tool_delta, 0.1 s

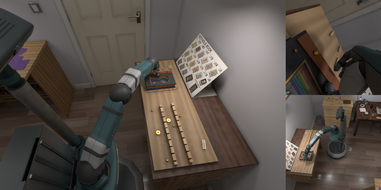R 110 745 830, 41 91 2, -5 0 100, 19, tips 17 23 106, 17 70 108, 6 44 74. Base. Camera 811, -1 77 63, 100 2 0

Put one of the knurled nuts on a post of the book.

R497500494500500500501t500500500i500500500m500500500 B500500500
